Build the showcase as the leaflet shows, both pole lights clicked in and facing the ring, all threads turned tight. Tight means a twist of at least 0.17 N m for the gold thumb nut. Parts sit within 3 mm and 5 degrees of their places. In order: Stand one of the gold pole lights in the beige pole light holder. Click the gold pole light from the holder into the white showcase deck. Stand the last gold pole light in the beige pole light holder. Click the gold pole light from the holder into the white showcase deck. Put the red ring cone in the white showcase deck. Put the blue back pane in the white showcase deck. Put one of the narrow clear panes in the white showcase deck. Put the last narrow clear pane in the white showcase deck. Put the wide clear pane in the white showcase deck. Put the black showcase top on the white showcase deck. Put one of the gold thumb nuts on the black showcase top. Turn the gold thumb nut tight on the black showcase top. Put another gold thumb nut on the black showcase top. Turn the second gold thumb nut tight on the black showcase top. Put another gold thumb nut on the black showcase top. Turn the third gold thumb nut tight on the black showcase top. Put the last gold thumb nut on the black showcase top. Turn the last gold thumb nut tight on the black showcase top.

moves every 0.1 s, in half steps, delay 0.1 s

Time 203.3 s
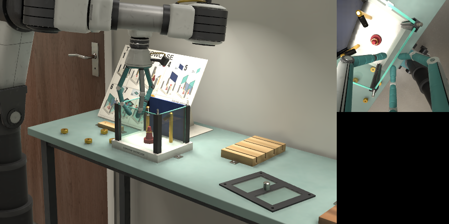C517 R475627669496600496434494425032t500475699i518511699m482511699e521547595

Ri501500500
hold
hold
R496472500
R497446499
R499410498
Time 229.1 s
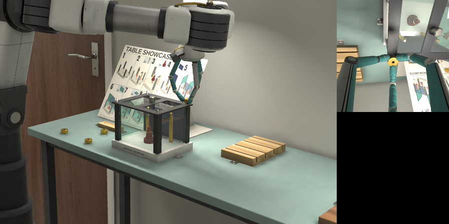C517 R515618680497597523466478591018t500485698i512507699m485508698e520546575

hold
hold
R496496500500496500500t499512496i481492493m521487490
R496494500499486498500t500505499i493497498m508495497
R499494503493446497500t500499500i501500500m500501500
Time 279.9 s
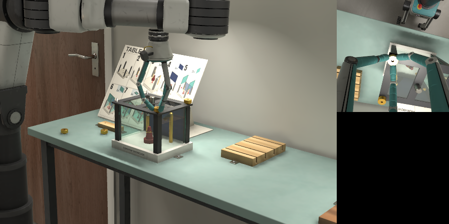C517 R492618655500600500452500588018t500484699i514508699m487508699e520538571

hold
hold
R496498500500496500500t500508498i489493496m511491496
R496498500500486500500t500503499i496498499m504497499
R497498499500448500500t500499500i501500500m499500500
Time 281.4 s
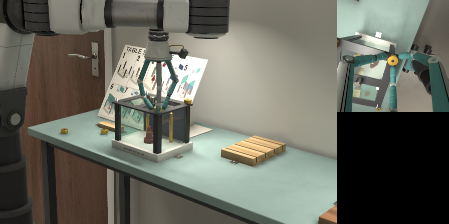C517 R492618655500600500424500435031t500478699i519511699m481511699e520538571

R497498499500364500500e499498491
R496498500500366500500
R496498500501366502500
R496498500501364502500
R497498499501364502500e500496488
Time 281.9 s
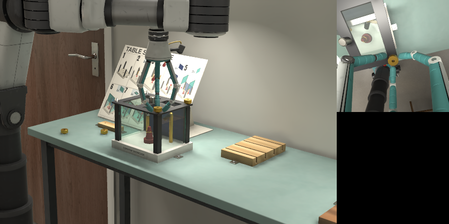C517 R492618655500600499517499401032t500478699i519511699m481511699e520538572

R497496499502364499500
R497496499502364499500
R496496500502364499500
R497498499500364500500
R498498501500364500500e500496496
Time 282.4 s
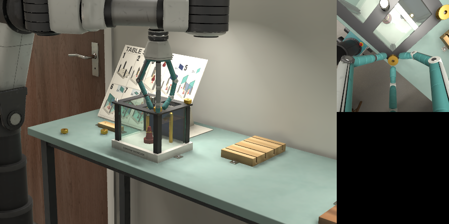C517 R492618655500600500596500474032t500478699i519511699m481511699e520538571

R498498501500364500500
R496498500500366500500
R496498500500366500500
R497498499500364500500
R497498499500364500500e500496493
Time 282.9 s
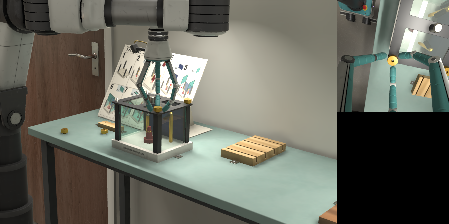C517 R492618655500600500573500569032t500478699i519511699m481511699e520538571

R497498499500364500500
R496496500500372500500
R496498500500410500500
R497498499500454500500
hold
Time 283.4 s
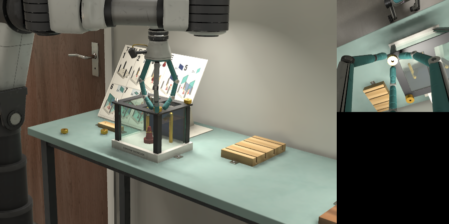C517 R492618655500600500503500600032t500478699i519511699m481511699e520537571

hold
hold
Rt500501500i498499500m502499500
R496498500500502500500t500504500i496498500m504497500
R496498500500506500500
R496498500500514500500t500504500i497498500m504498500
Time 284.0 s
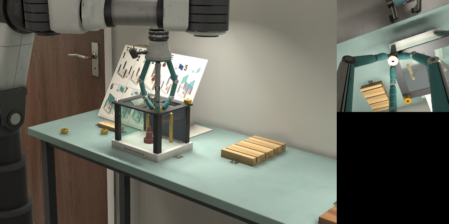C517 R492618655500600500501500600024t500481699i516510699m484509699e520537571

R497498502500530500500t500499500i500499500m501500500
R498498501500552500500t500504499i494496498m507496498
R497498499500586500500t500511496i485491494m515491494
R497498499499614498500t500515495i480489492m520488492e500498493
R496496498499632498500m518488492
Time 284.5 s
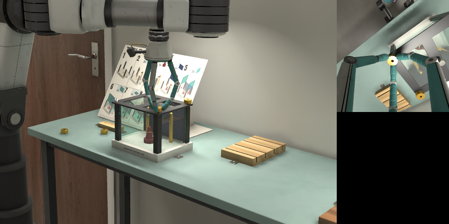C517 R492618655500600500538500592019t500483698i514507698m488509699e520538571

R496496500499638498500t500510497i485492494m513489494
R496496500500640500500e499500491
R496496500500640500500
R496496500500642500500i485493495
R496496500500642500500t500511496i484492494m514488493
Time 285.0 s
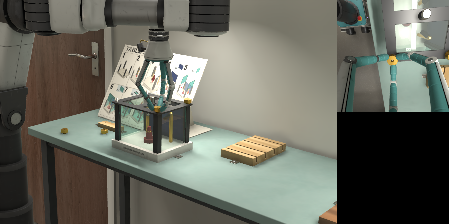C517 R492618655500600500599500514018t500484698i513507698m488509699e520538571

R496496500500642500500t500513496i482490493m517486492e499498491
R496496500499640498500t500515495i480489492m519485491
R496496500499640498500t500516495i479488491m520484490
R496496500499640498500
R496496500500642500500e498500489
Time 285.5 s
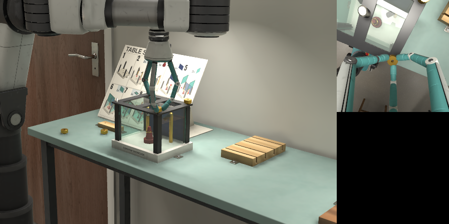C517 R492618655500600499551500414018t500484698i513508698m488509699e520538572

R496496500500642500500
R496496500500642500500
R497496502499640498500
R497496502499640498500e500498496
R497496502499640498500
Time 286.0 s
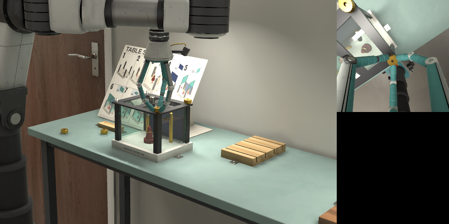C517 R492618655499600500458500409018t500484698i513508698m488509699e520538571

R497496502499642498500
R497496502499642498500
R497496502499640498500
R498496501500640500500e498496489
R498498501500640500500
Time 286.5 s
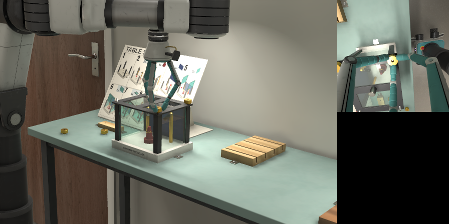C517 R492618655500600499400500493018t500484698i513507698m488509698e520538572

R498496501500642500500
R498496501499642498500m519483491
R497496499499634498500t500510497i486492494m512487494
R497498499499594498500t500512496i483491493m514486493
R497498499500548500500t500514495i481490492m517485492
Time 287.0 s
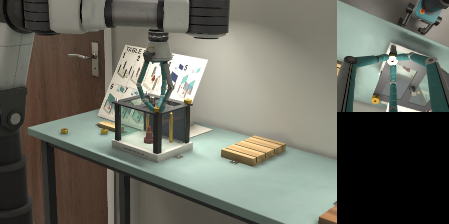C517 R492618655500600500448500585018t500484698i513507698m487508698e520539572

hold
Rm517485492
Ri481489492
Rt500511497i486492495m513489495
R497496499500496500500t500504499i495497498m504496498
R497496499500486500500t500499500i501500500m499500500
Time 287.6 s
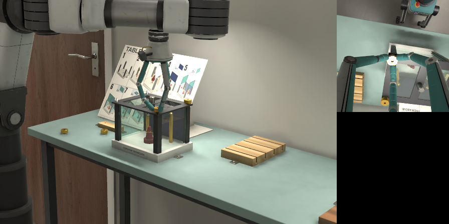C517 R492618655500600500453500588019t500483698i513508698m487508699e520539571

R497496499500448500500t500499500i501501500m499500500e498496494
R497498499500408500500t500498500i501501500m499501500
R497498499500378500500t500498500i502500500m499501500
R497498499502368499500e498496494
R497498499502366499500
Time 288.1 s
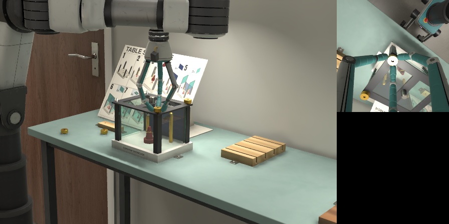C517 R492618655499600500414500551024t500480698i516509699m485510699e520539571

R496498500502364499500t500501500
R496498500500364500500
R497498499500364500500t500499500i501501500m498501500
R497498499500364500500i502501500m497501500e498498494
R497498499500364500500t500498501i503502501
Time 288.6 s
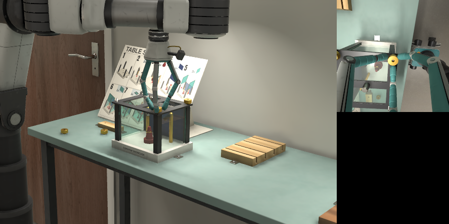C517 R492618655500600500418500443027t500480698i517510699m483510699e520539571

R496496500500364500500t500498501m498501501
R496498500500364500500
R497498499500364500500m499500500e499498491
R497498499500364500500
R497496499503364501500
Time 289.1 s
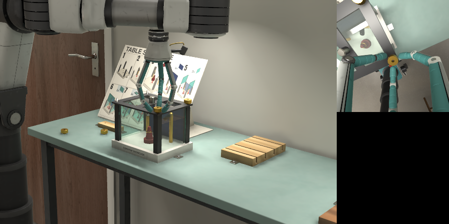C517 R492618655500600499496499400031t500478699i519511700m481511700e520538572

R496498500501364502500
R497498499500366500500e499498491
R497498499500366500500
R497498502500364500500
R496498500501364502500
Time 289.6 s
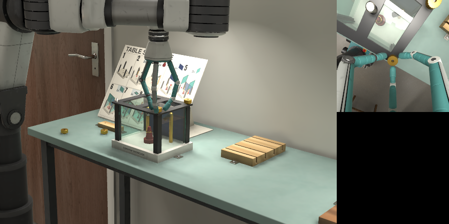C517 R492618655500600499589500454031t500478699i519511700m481511699e520538572

R497498499501364502500e499496491
R497498499500364500500
R497496499502364499500
R496496500502364499500
R497498499500364500500
